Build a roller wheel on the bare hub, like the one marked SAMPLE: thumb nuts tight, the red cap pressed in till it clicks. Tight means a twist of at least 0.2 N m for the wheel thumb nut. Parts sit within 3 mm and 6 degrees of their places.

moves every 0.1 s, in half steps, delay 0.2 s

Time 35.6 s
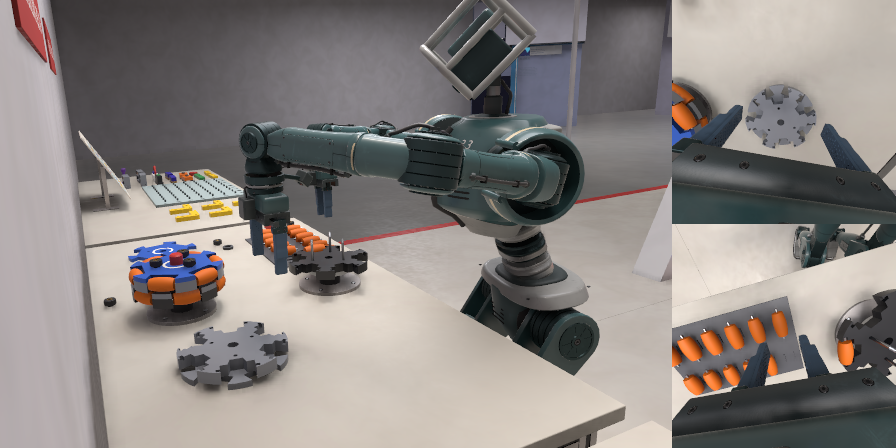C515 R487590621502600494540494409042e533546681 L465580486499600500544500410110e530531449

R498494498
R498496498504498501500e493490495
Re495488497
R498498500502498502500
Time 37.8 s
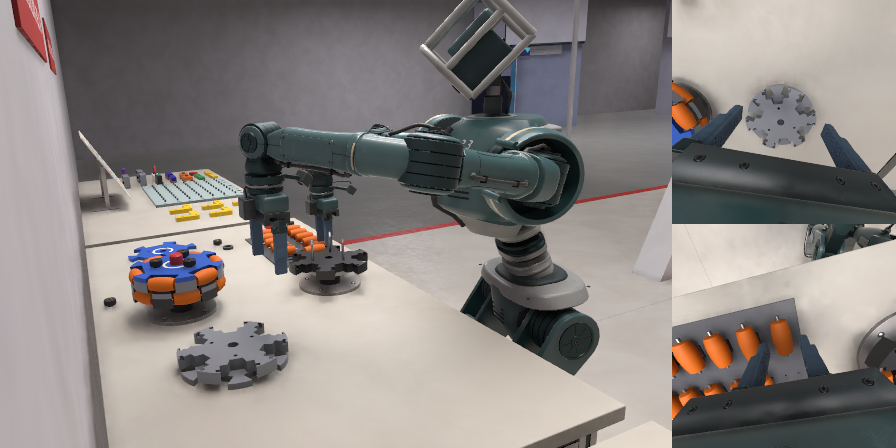C515 R486610620501600500542500409042e530548680 L465580486499600500544500410110e530531449

R500530502
R500520500
hold
R500502500
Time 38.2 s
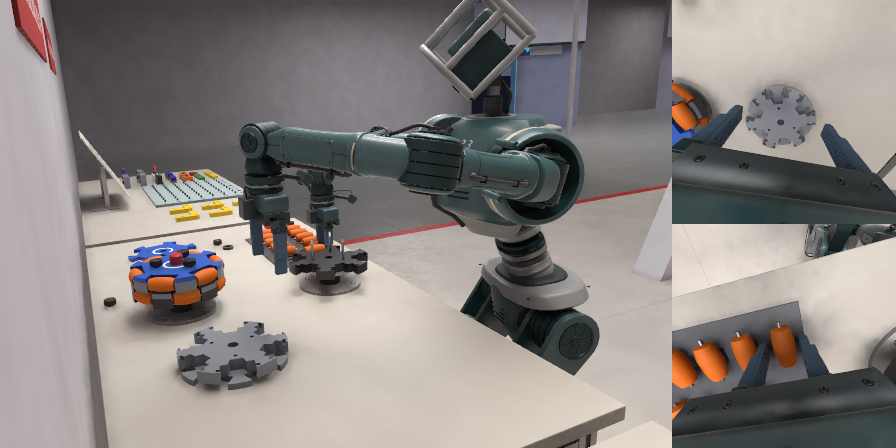C515 R486617621501600500542500409042e530549680 L465580486499600500544500410110e530531449

R500500500500500500460
R500500500500500500460
R500500500500500500463
hold
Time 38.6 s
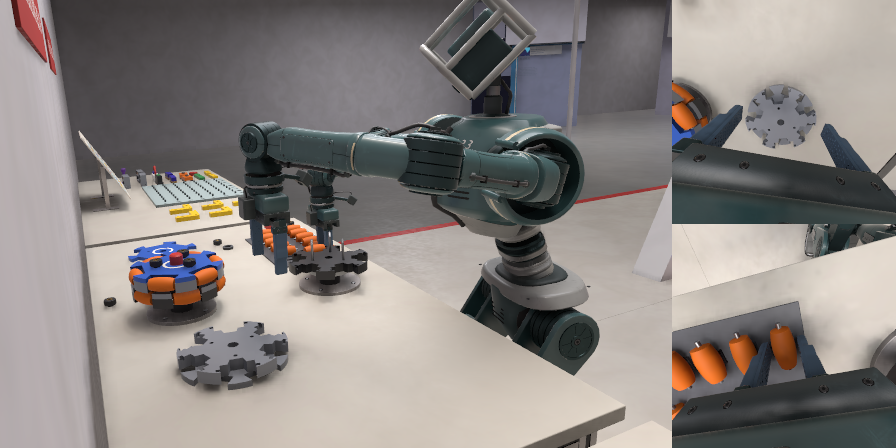C515 R486617621501600500542500409033e530549680 L465580486499600500544500410110e530531449

hold
hold
R502482498
R501462494
R504438473e485480492 Le500502500
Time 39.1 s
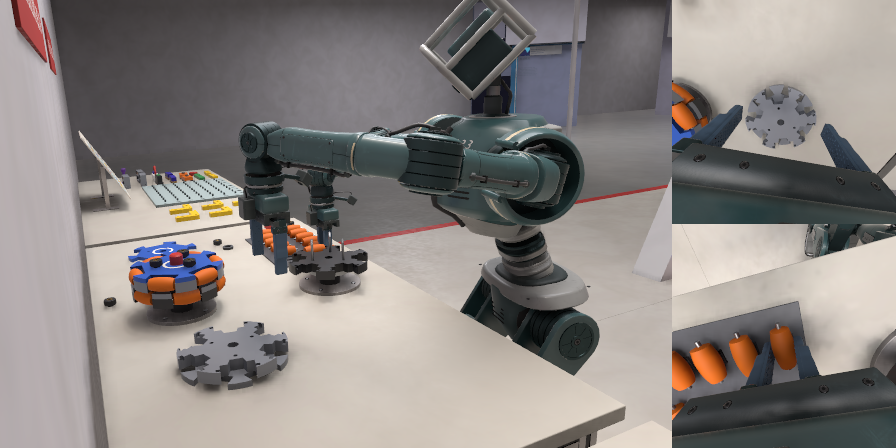C515 R486617621501600500542500409028e530549680 L465580486499600500544500410110e530531449

R508422448
R513420429
R514426419
R515434413
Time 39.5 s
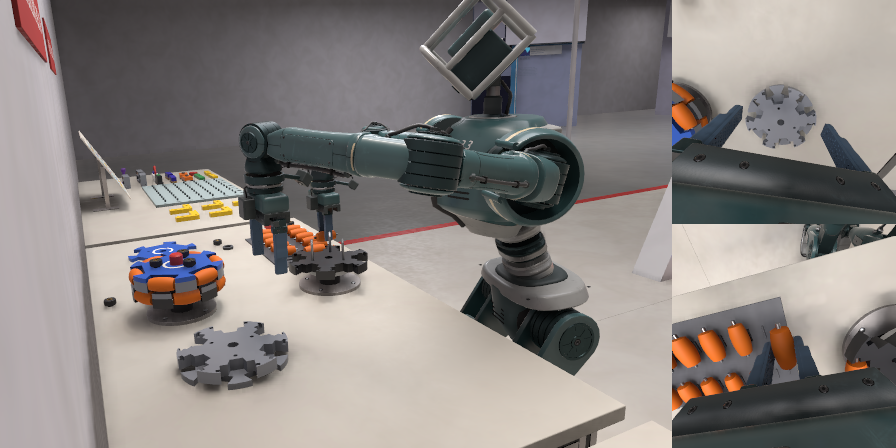C515 R487603613500600500542500409028e527546678 L465580486499600500544500410110e530531449

R516440408500498500500e434464439
R517446404
R517450400
R516458396500500500500
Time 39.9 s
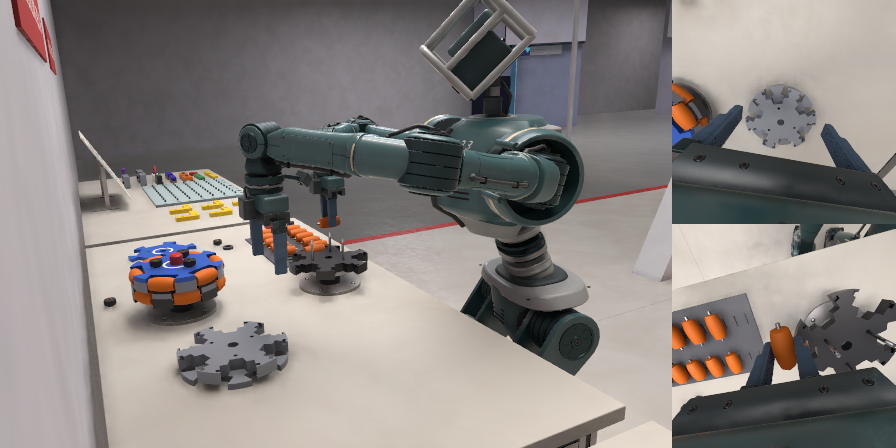C515 R490589595500600500543500409028e514540668 L465580486499600499544500410110e530531449

R518468394
R518480392e450472401
R518496394e460476399
R518522398500498500500
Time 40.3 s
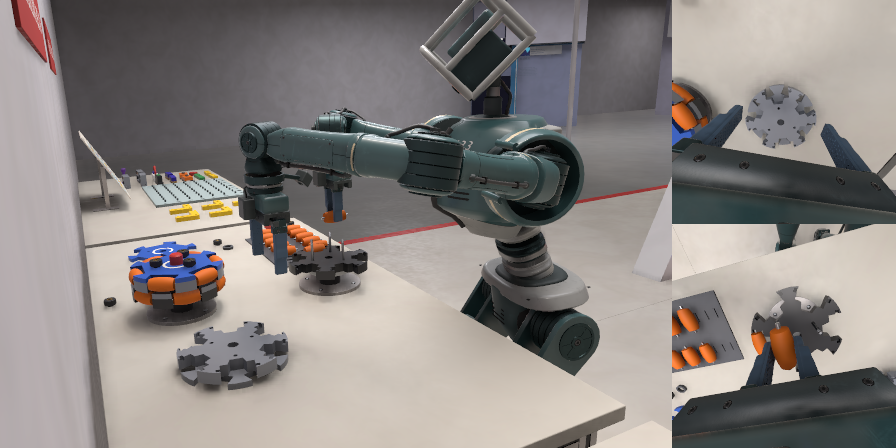C515 R494581572500600501543501409028e501533649 L465580486499600500544500410110e530531449

R516548408
R512572433
R508582458
R503568481
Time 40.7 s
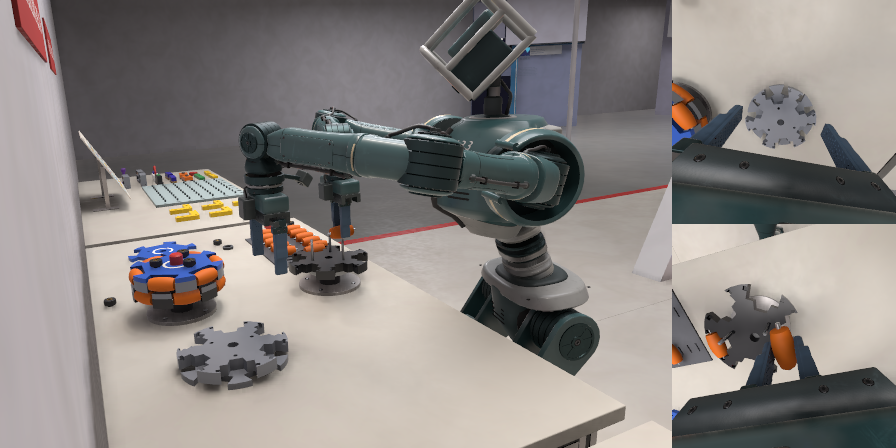C515 R498587551500600501543501410028e493531628 L465580486499600500544500410110e530531449

R499544496
R500520500
hold
hold
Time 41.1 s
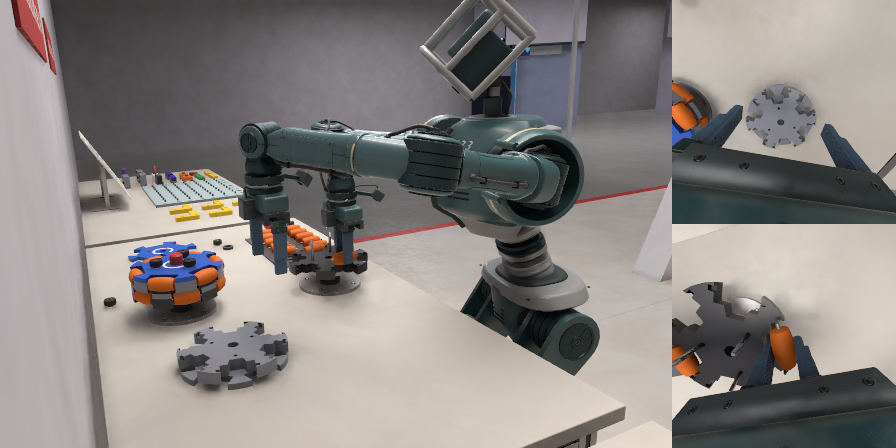C515 R498600548500600501543501410028e491538622 L465580486499600500544500410110e530531449

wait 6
R500510500
R500518500
R500522500
R500522500
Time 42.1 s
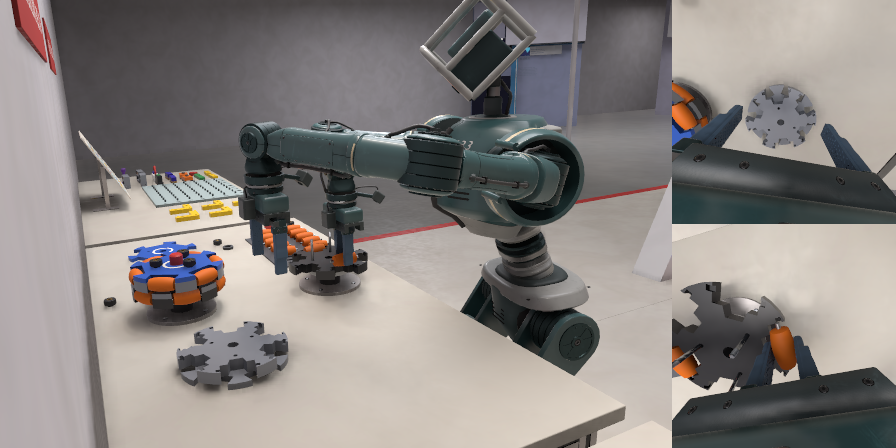C515 R498601548500600501543501410028e490539622 L465580486499600500544500410110e530531449

R500520500
R500514500
R500508500
hold
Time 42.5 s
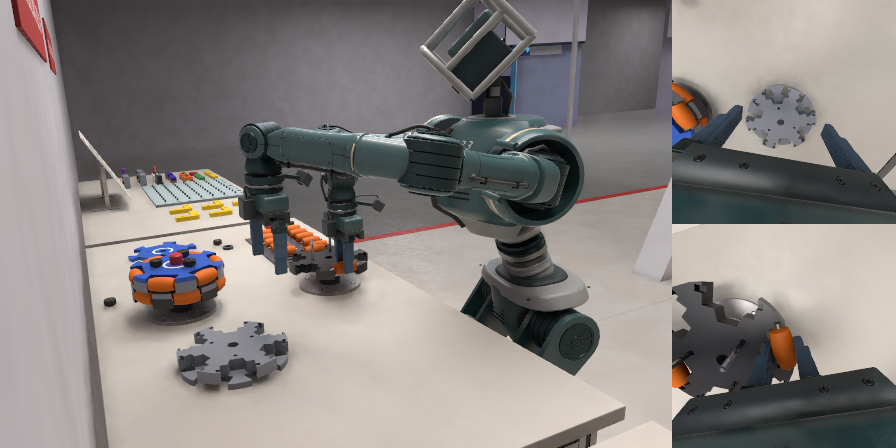C515 R498605548500600501543501410028e490542621 L465580486499600500544500410110e530531449

hold
R500500500500500498514
R500500500500500498509
hold
